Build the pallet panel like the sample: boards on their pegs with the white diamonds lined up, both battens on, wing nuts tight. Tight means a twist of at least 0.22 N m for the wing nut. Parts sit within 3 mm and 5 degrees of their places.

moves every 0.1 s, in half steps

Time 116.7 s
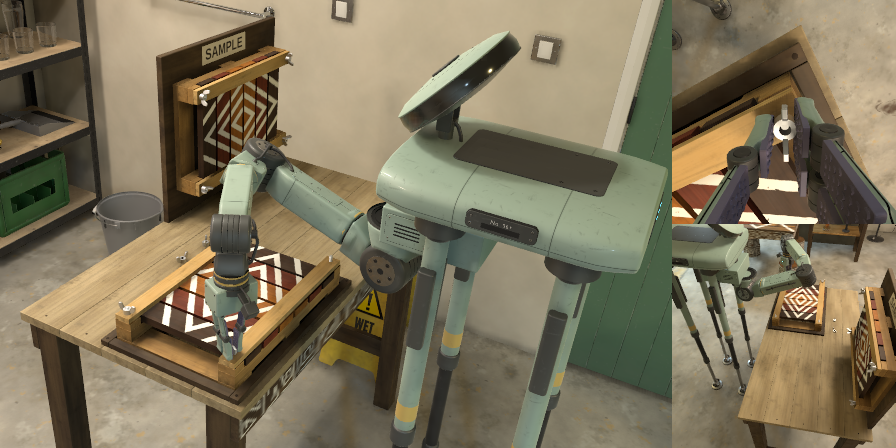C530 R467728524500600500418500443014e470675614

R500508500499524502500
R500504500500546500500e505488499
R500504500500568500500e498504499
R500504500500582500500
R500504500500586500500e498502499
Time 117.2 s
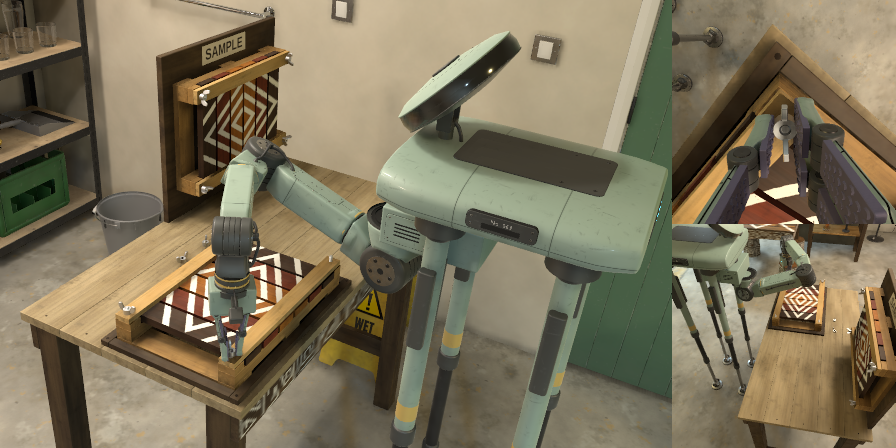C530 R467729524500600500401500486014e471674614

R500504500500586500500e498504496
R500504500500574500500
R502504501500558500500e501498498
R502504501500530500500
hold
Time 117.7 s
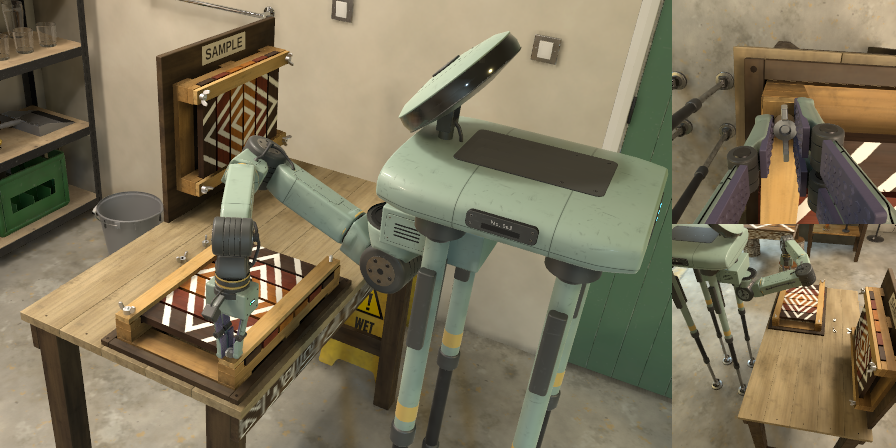C530 R467729524499600500409499541014e471674614

hold
R500504500501502498526
hold
hold
R502500501
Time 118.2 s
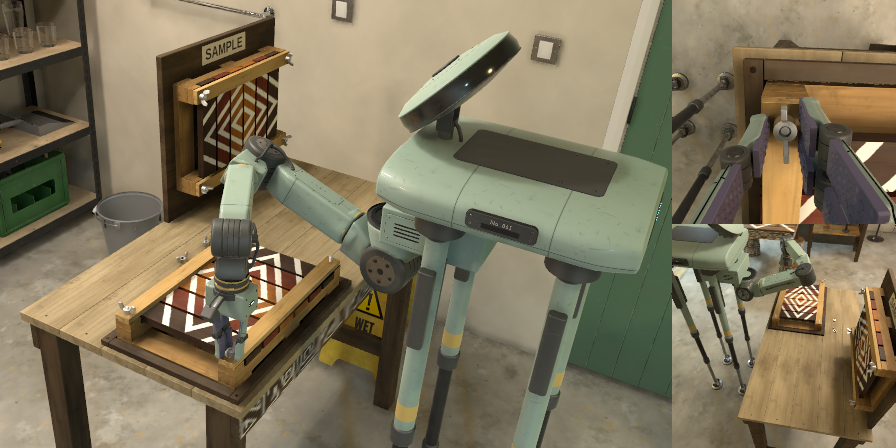C530 R467730524500600500409500542025e470674613

hold
hold
R498500496
R482498483
R465498473
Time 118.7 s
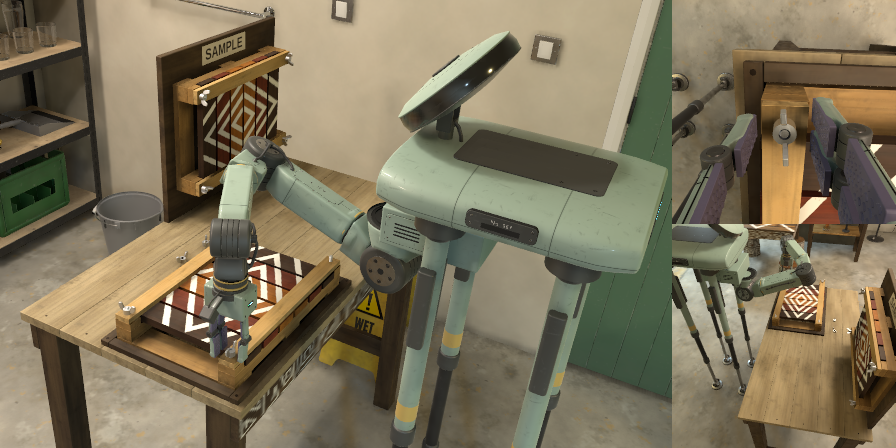C530 R466729522500600500409500543040e470674612

R452498483
R449500505
R459500527
R471500541499500502500
R491500546
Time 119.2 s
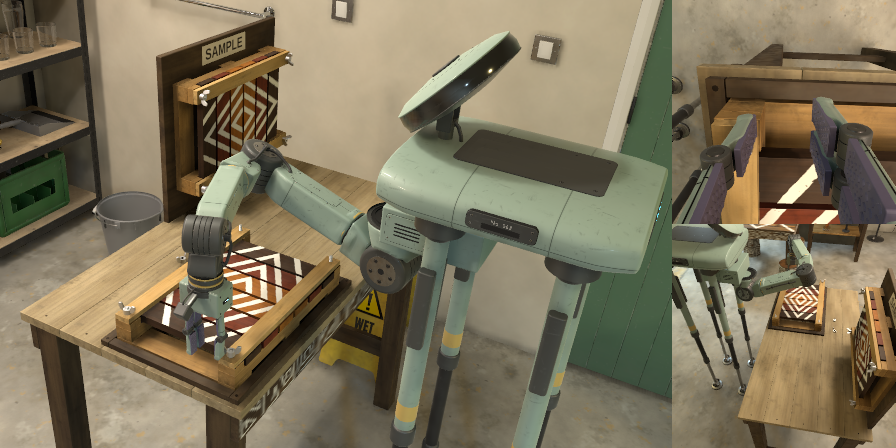C530 R455729525500600500409500542040e470675613

R513500545
R532500537
R543500525
R549500503e505500508
R544502480
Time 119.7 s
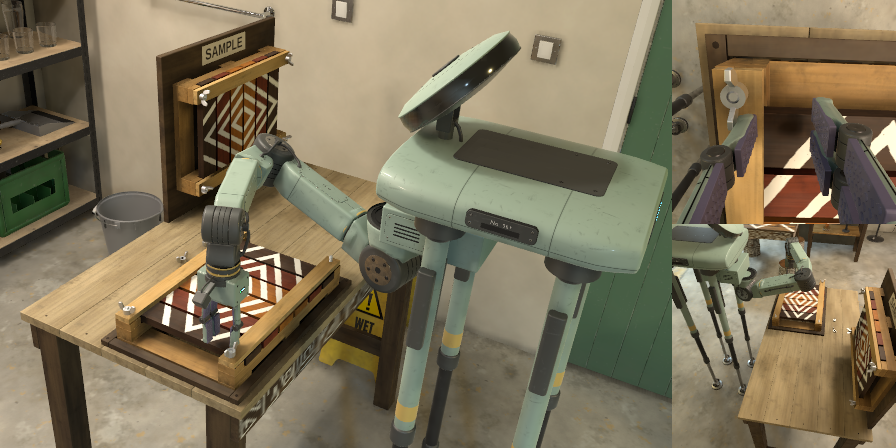C530 R463729532499600500410499543040e474676622

R530502462
R508500451
R488500449
R475500455
R461498475
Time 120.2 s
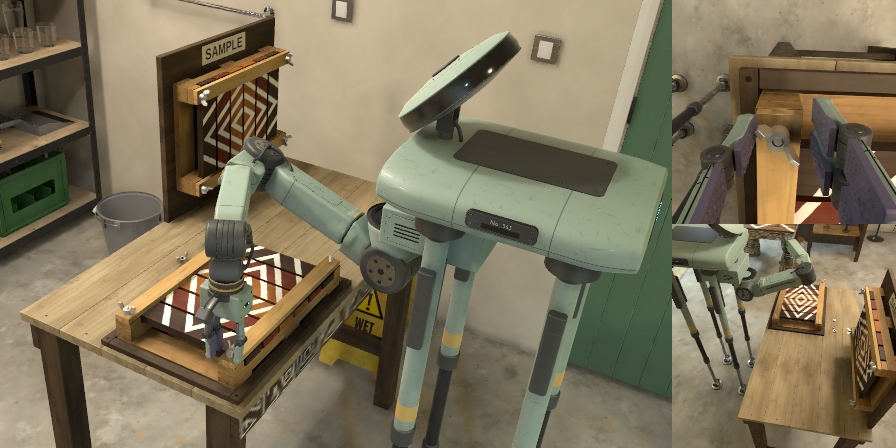C530 R464729521500600500409500542040e469674611

R452500499
R455500522
R463500536
R485500545
R509500547
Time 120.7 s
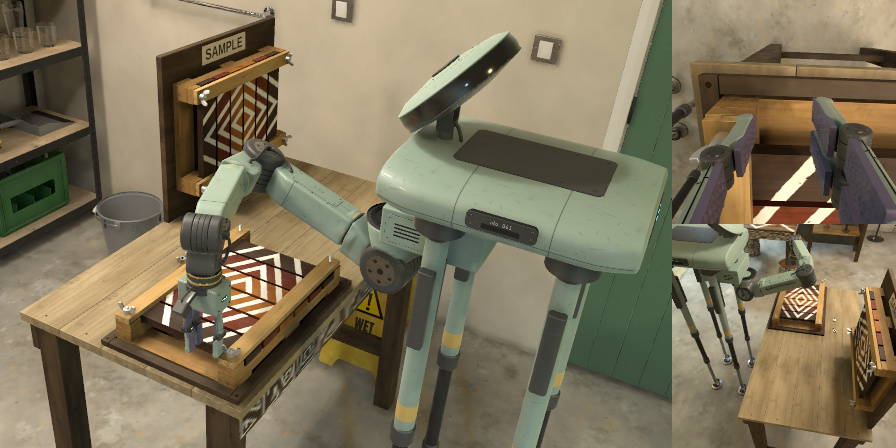C530 R455729526500600500410500543040e470676615

R529500541
R540500531
R546500509
R548500486
R532500465
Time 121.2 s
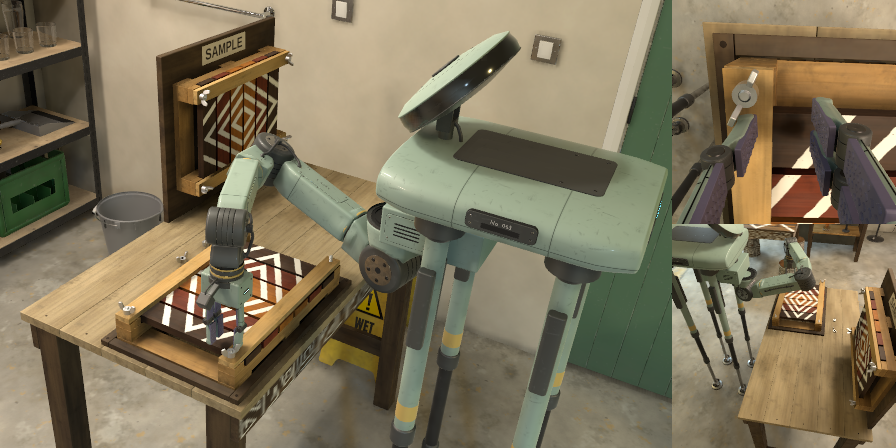C530 R465729531499600500410499543040e474674621

R514500453
R494500450
R481500454
R464500470
R454500491
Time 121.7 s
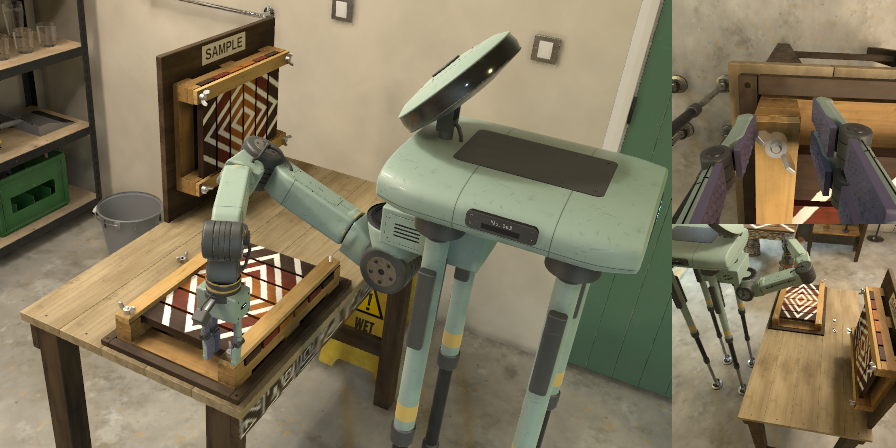C530 R463729520500600501409500542041e469673610

R451500515
R458500531
R480500542
R505500547
R524500546
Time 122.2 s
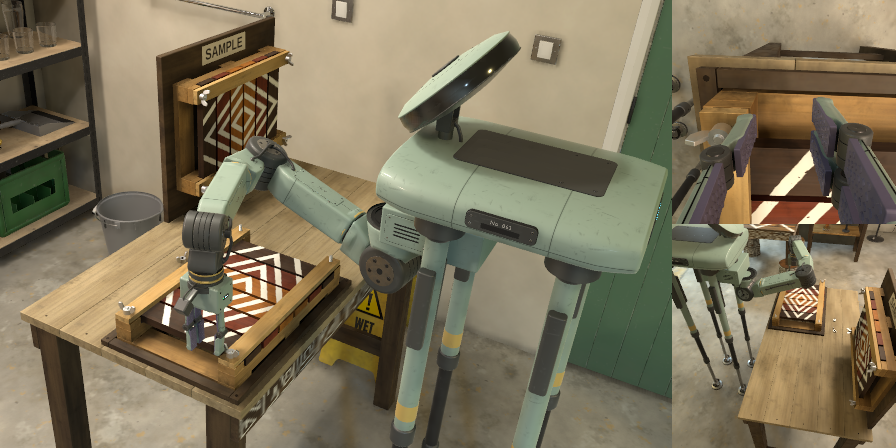C530 R456729528500600500410500543040e472675617

R534500536e518508536
R543500514
R548500489
R539500469
R524500456
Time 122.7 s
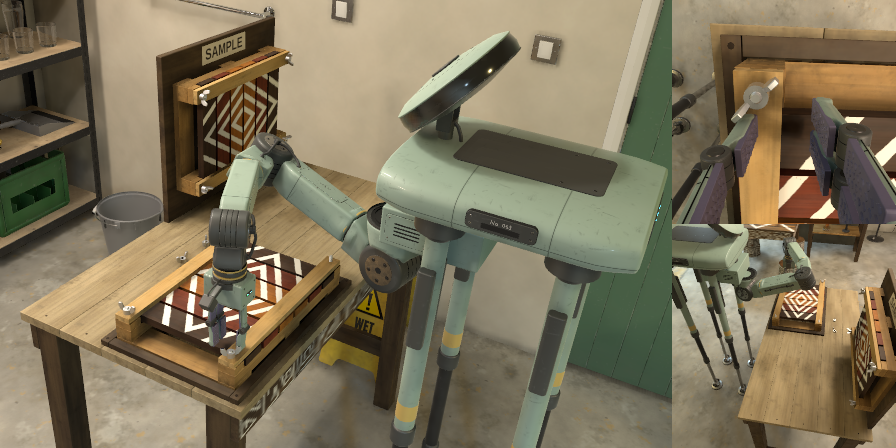C530 R466729530499600500409499542040e474674619

R502500450
R483500453
R466500466
R454500484
R449500507
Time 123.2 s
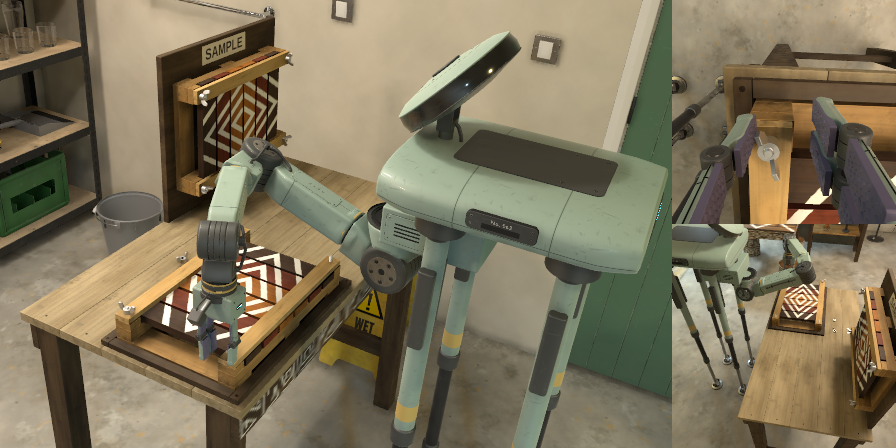C530 R461729520500600501409500542041e469673610

R455500525
R477500540
R500500547
R518500548
R529500541
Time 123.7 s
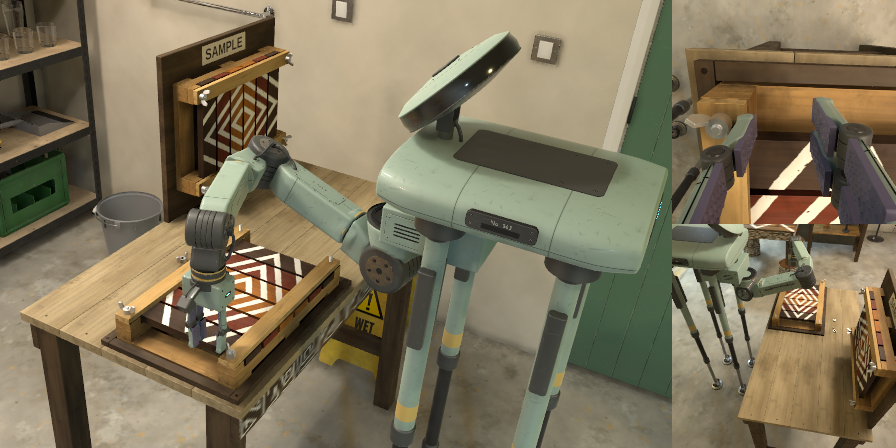C530 R456729530500600500410500543040e473675618

R542500520
R547500495
R539500474
R527500462
R512500472
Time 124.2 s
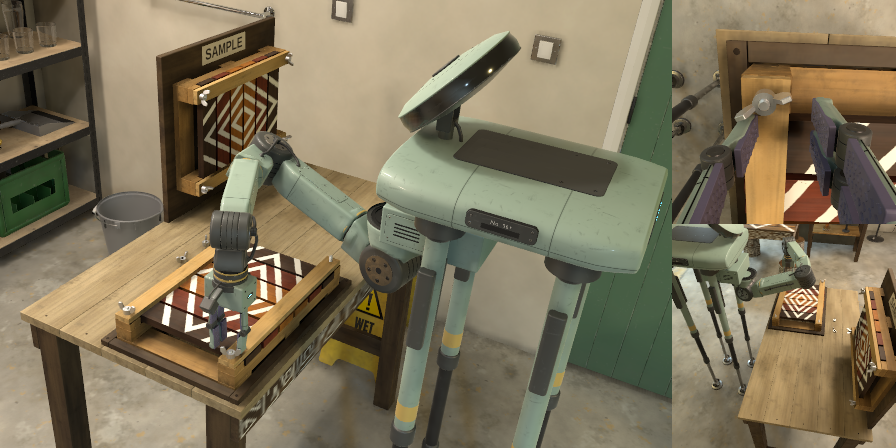C530 R466729528499600500409499542040e473673618

hold
hold
R500500500
R500496500
R500472500
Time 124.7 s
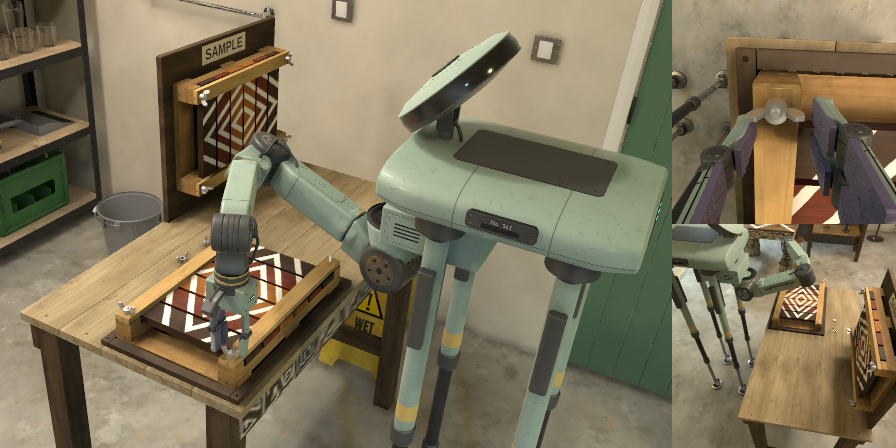C530 R467728527500600500409500542040e473672617

R495450509500500500495
R477450547
R459464590500502500495
R448480616500504500500
R446492619500504500500e549538582
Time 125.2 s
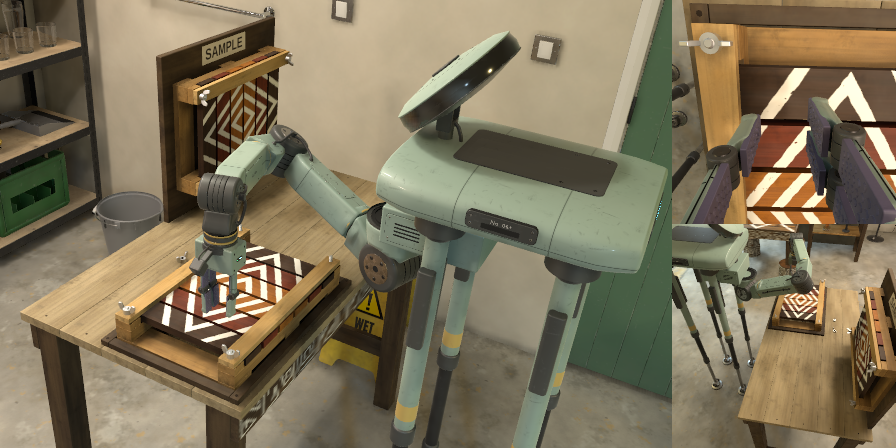C530 R458718546500600500410500544034e481673629

R445498621
R445502621503504499500
R443504624503504499500e567500556
R443504620502504501500e564492545
R443500620
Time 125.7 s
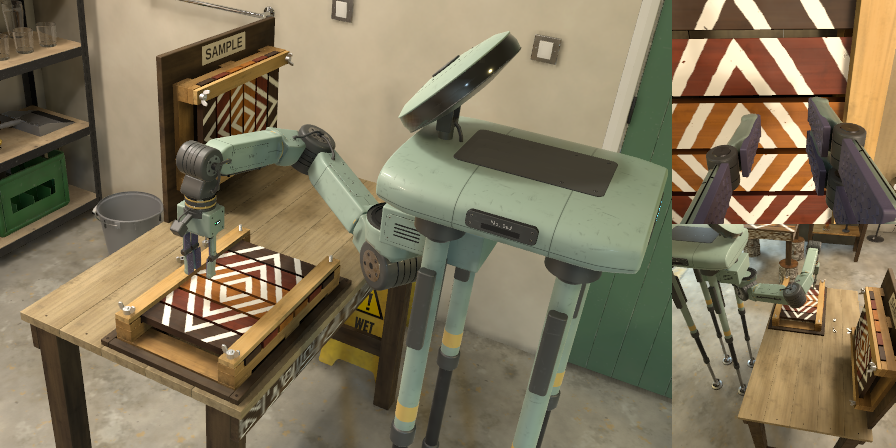C530 R443719579500600500412500547034e497678646

R445502621502504501500e540512531
R444504623e542488520
R444502623502504501500e533490515
R442500622e517502510
R441502623502504501500
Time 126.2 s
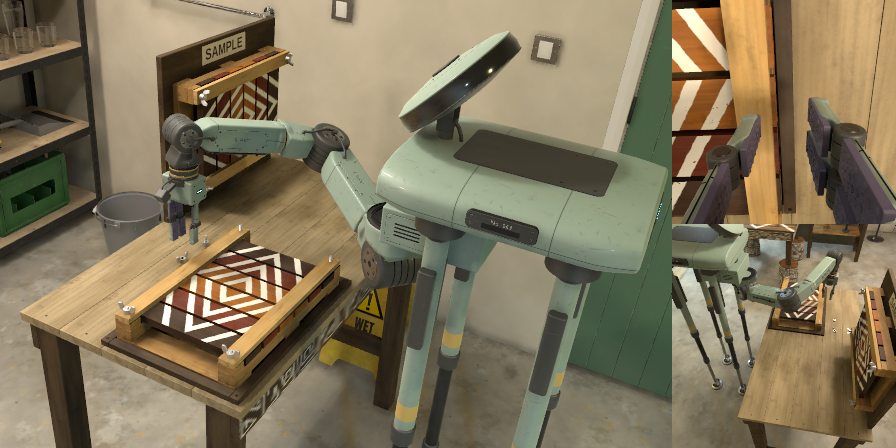C530 R428719612500600499413500550034e506679652

R442504622
R444504618502504501500
R443504617
R446502612502502501500
R457502589502502501500
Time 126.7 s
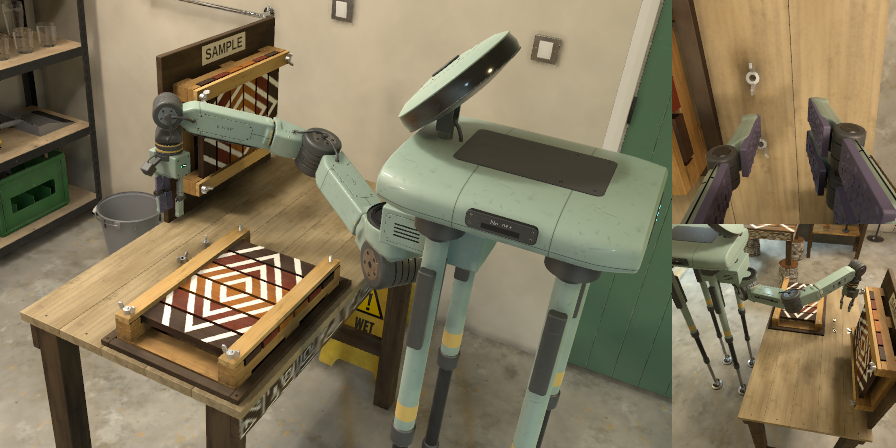C530 R414719644501600499415501552034e502682650

R468502567
R481500533
hold
hold
hold
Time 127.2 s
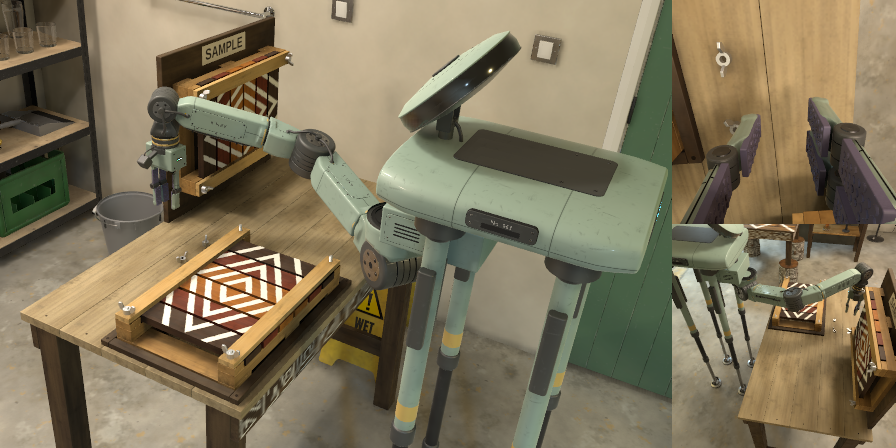C530 R411720650500600500415500553034e498682648

hold
hold
hold
R498500499
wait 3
B496502500
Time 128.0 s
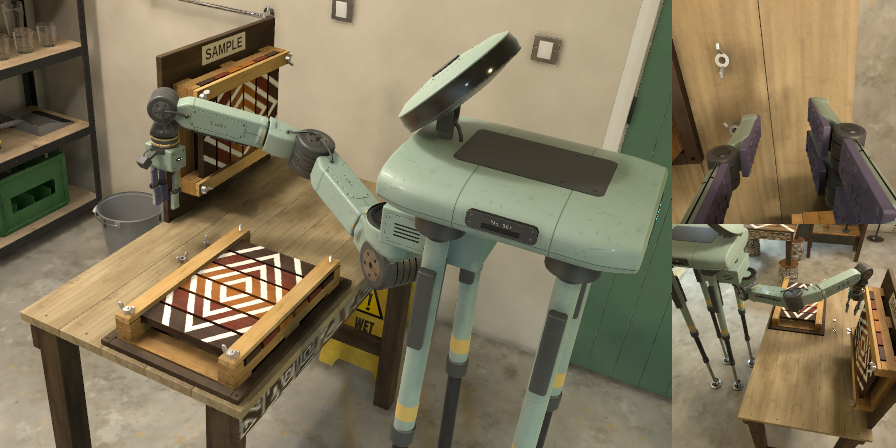C530 R411720650500600500415500553034e498682648

B485508500
B471516500
B462521500
B462522500
B470517500
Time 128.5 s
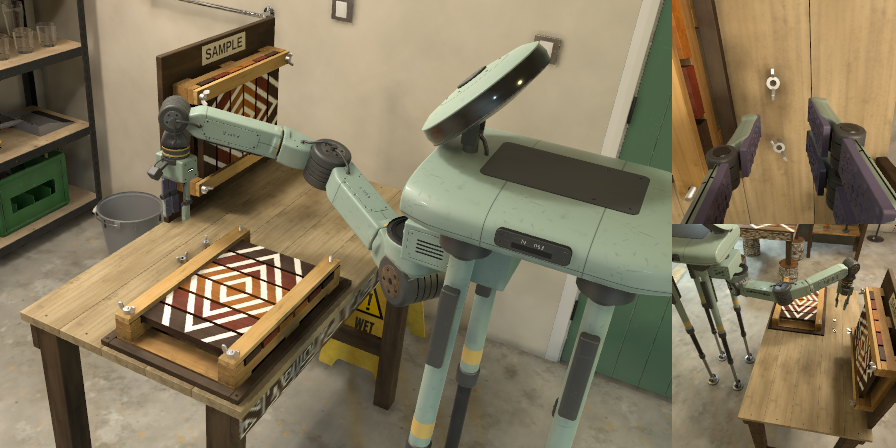C530 R421719634500600500415500552034e507682635

R499504502500502500500 B485509500
hold
hold
hold
hold
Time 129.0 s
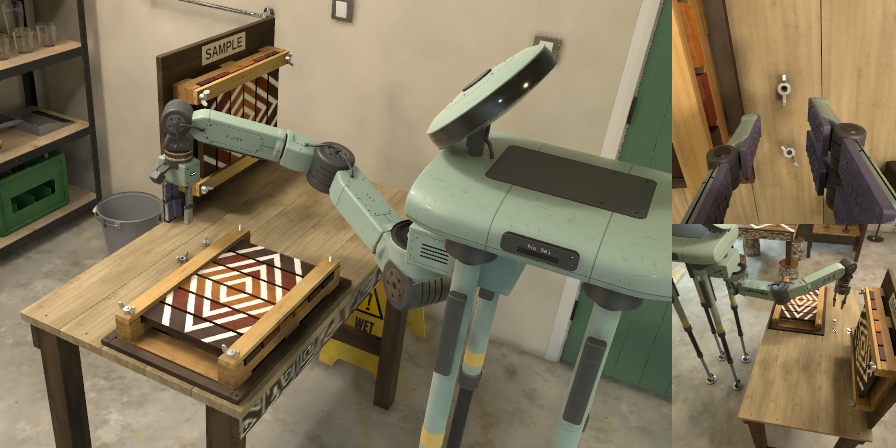C530 R423720632500600500415500553034e510682631

hold
hold
hold
hold
R500522500
R500548500
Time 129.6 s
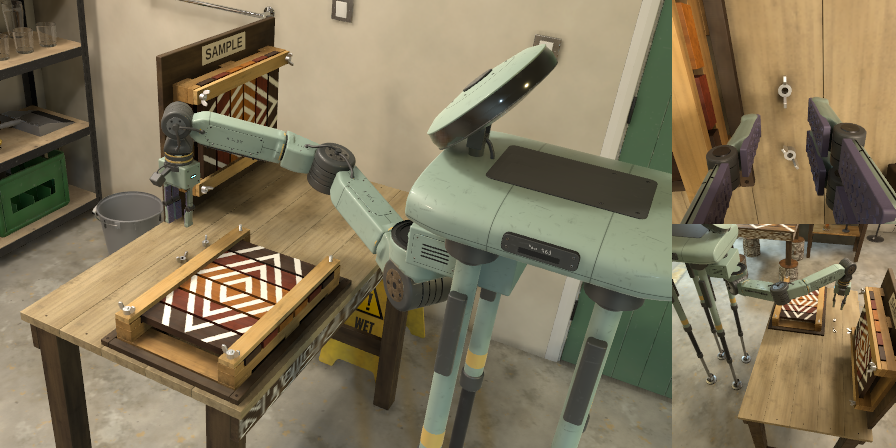C530 R423723632500600500415500553034e510683631

R499576502
R499594502500498500500
R499592502
R500578500
R501560498
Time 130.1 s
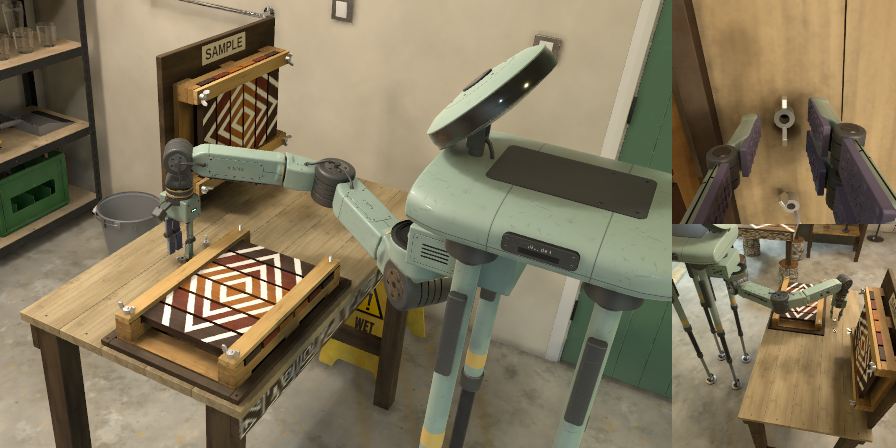C530 R423745632500600500415500552034e512693635

R500540500
R500520500
hold
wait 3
R499500502
hold
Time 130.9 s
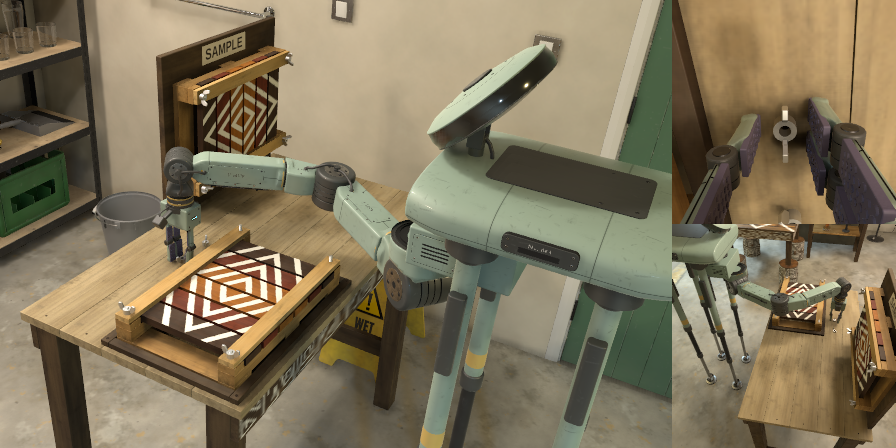C530 R422749632500600500415500552034e512696636

hold
hold
R500498500500500500472
hold
hold
hold
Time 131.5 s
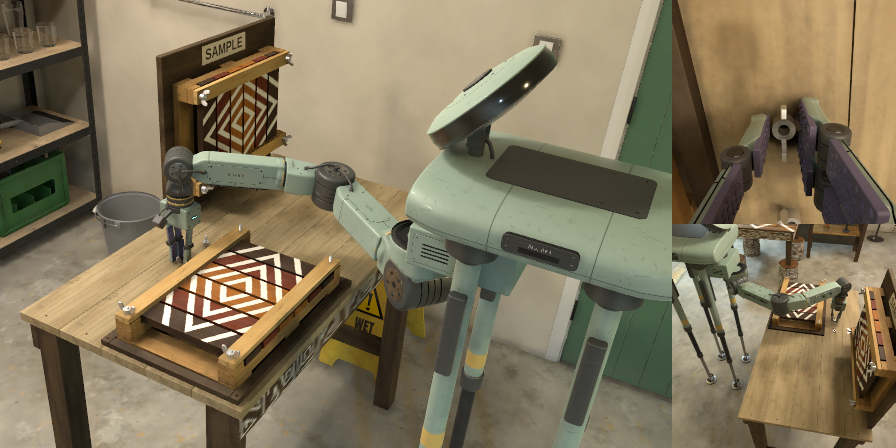C530 R422749632500600500415500552017e512696636

hold
hold
hold
hold
R502486501
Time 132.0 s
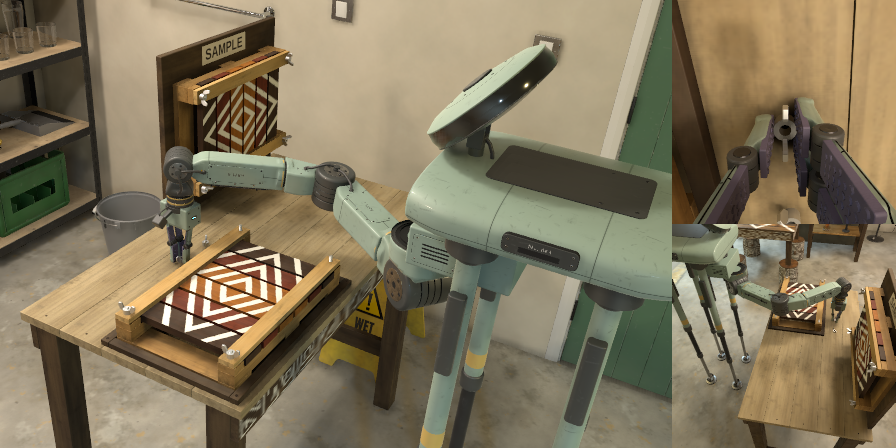C530 R422748632500600500415500552014e512696636

R502458501
R514426504500516500500
R536402510500540500500
R562404518500566500500
R578428521498584499500
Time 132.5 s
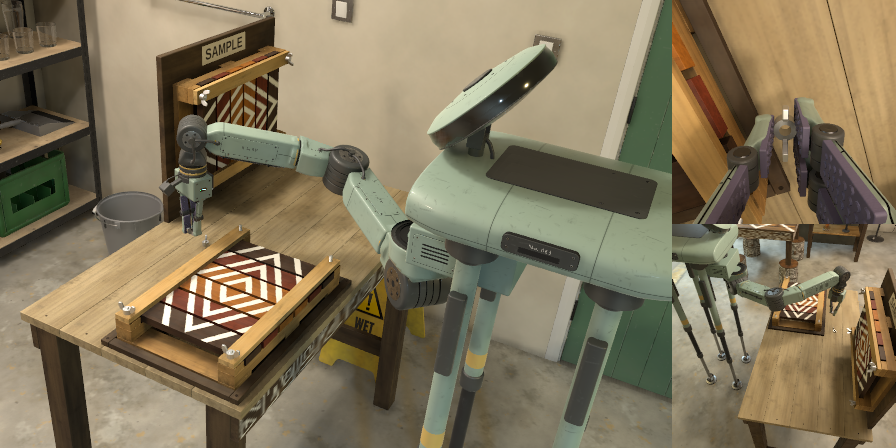C530 R432728635499600501439499579014e519686637

R585458522498594499500
R588474524498598499500
R591484523498598499500
R586492523498592499500
R572498519498580499500
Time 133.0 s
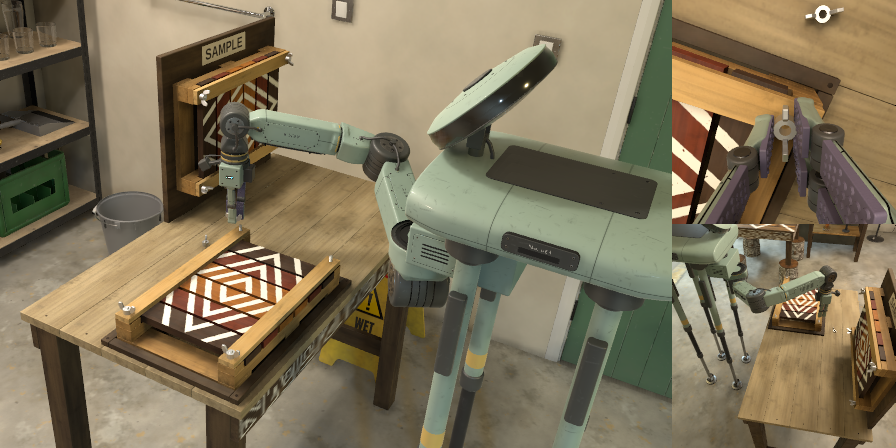C530 R455722641499600501521500598014e542679643

R554500515498560499500
R533500508499534497500
R512502503499514497500
hold
R500500500500500500500
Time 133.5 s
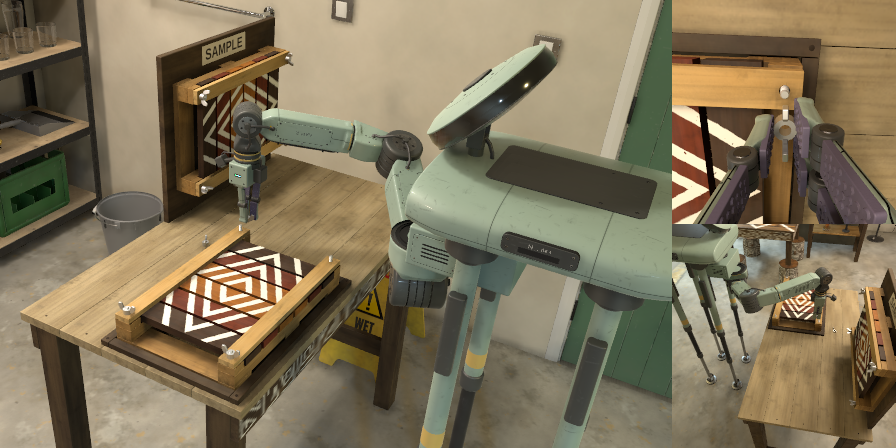C530 R461722642500600500542500591014e550677643

hold
R496504502
R487512506
R481518509
R480516507
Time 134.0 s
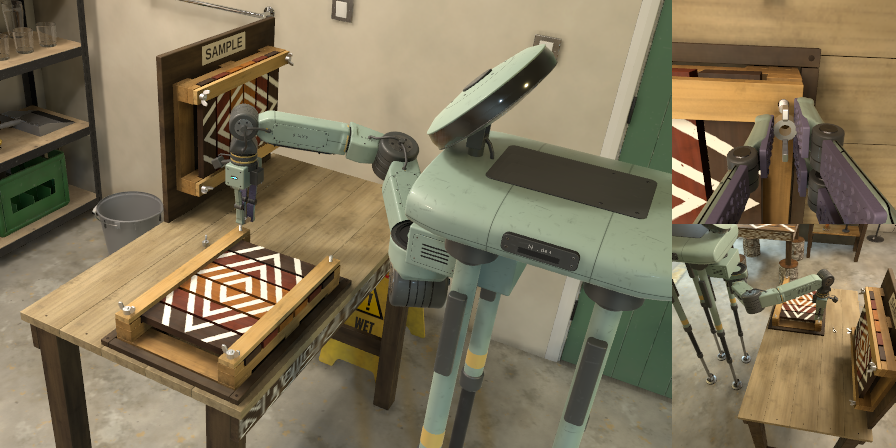C530 R458725644500600500542500591014e548678643

R485516505
R494516503
R499516502
R500514500
R500512500500514500500e501510503
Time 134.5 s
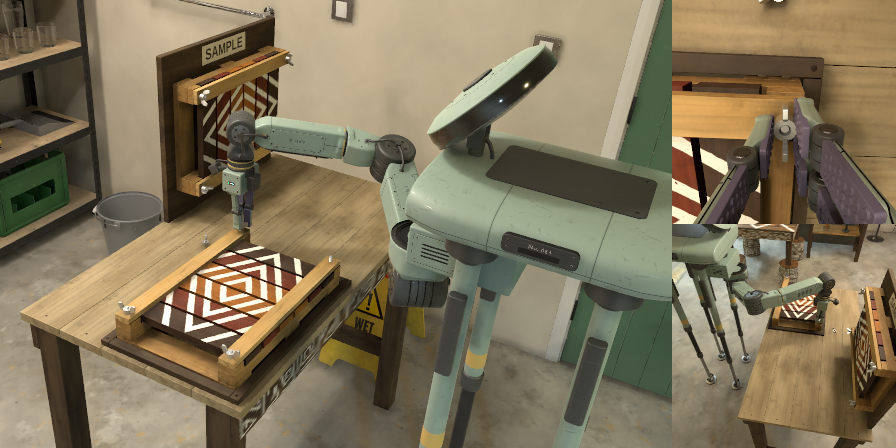C530 R457729644500600500543500590014e546680644

R500506500500536500500
R500504500500558500500
R500504500500574500500
R500504500500584500500
R500504500500590500500
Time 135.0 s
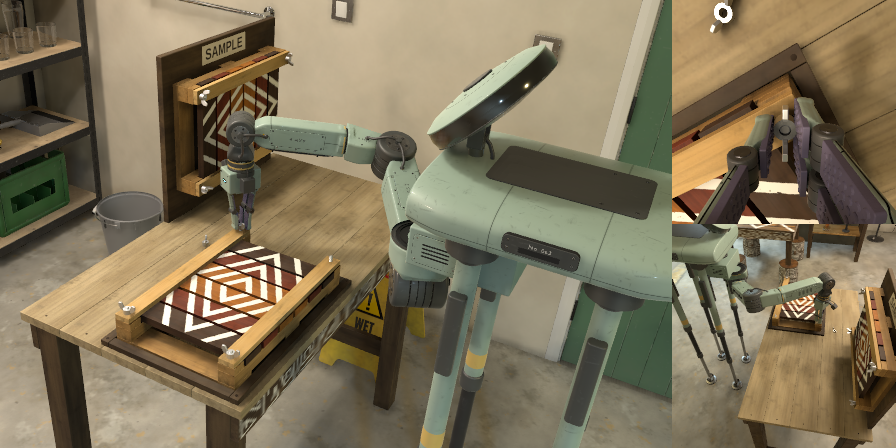C530 R457729644500600500587500549014e546677643

R500504500500580500500
R500504500500566500500
R500504500500544500500
R500504500500520500500
hold
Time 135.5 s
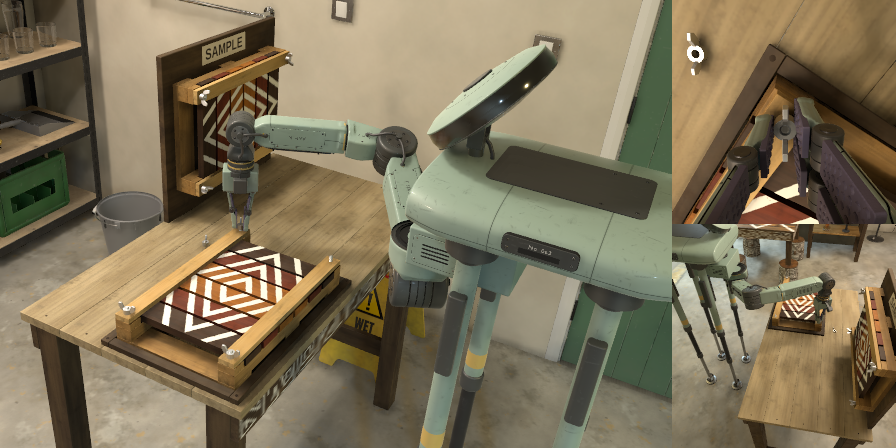C530 R457729644500600500600500509014e547674641

hold
R498504499500500500526
hold
hold
hold
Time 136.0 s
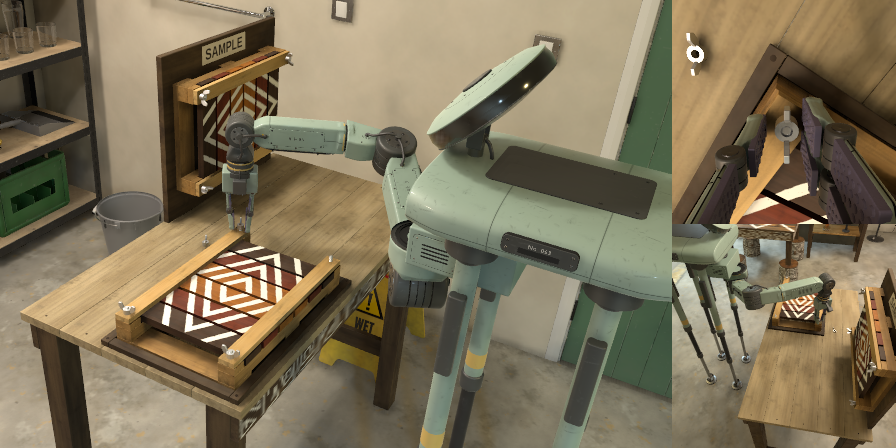C530 R456729644500600500600500509030e547674642

hold
hold
R502500504
R509498524500494500500
R518498545500488500500
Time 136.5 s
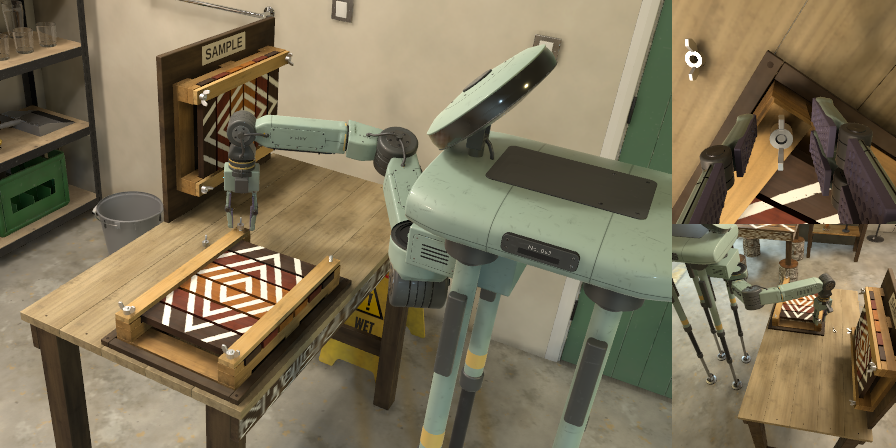C530 R458729648500600500599500512040e547674642

R532500544500486500500
R544500524500486500500
R547498500500486500500
R543500481500484500500
R530500464500484500500
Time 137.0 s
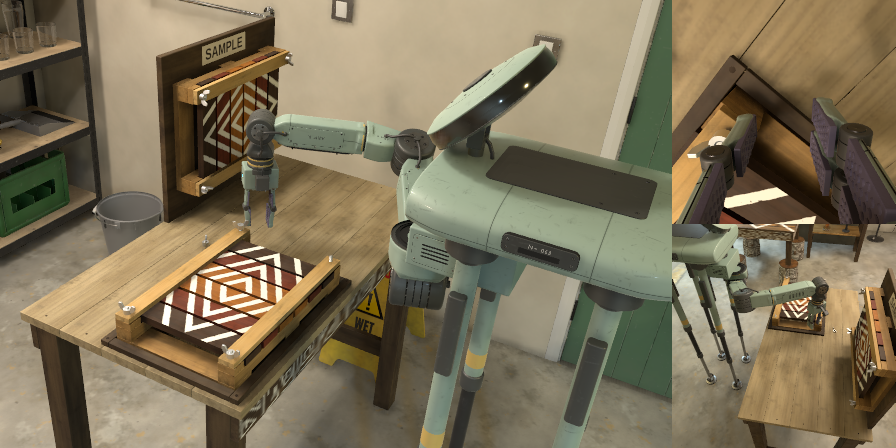C530 R468729650499600500597500525040e558675643

R515500455500484500500
R491500455500484500500
R469500466498486499500
R453500482498486499500
R448500497500484500500
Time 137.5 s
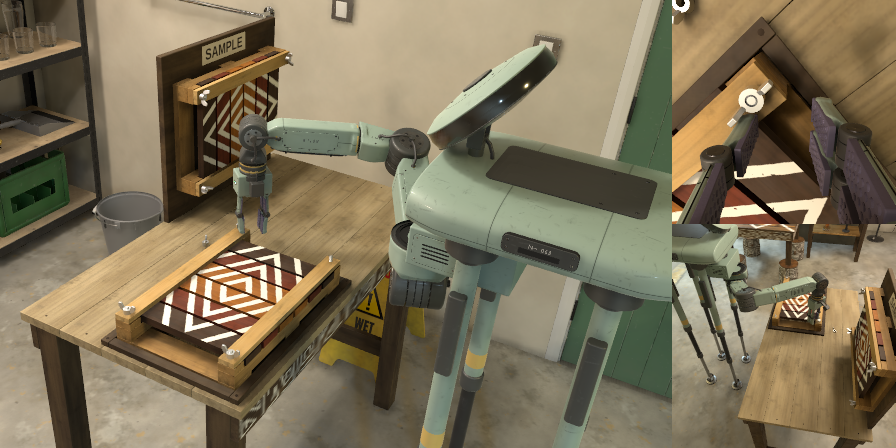C530 R463729641500600500592500539040e554675642

R456500520500484500500
R469502540500486500500
R485502554500486500500
R501500554502484501500
R522500545502484501500
